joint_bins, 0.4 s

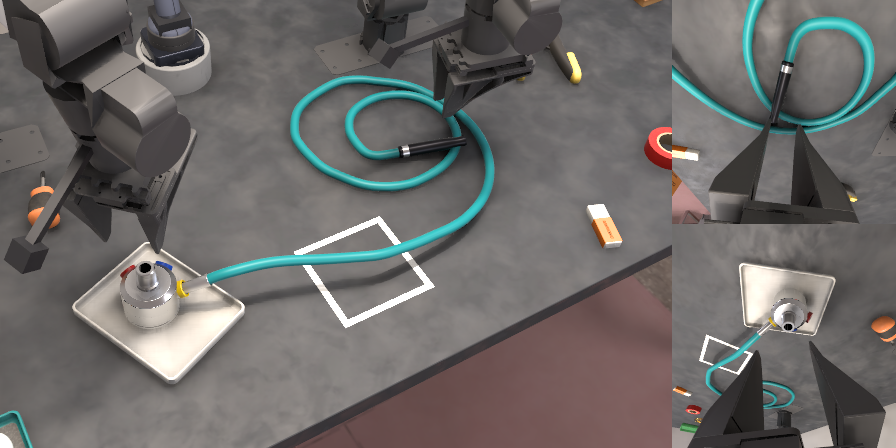R joints 22 11 87 82 77 -114, 375 -172 144, -8 22 -97, -69 -71 -10, 53. L joints 4 -9 120 70 95 82, 279 255 86, -1 9 -100, -98 21 2, 29. Camera 913 -264 800, -55 33 -77, 45 89 6

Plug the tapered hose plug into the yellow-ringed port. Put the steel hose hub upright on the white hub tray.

done
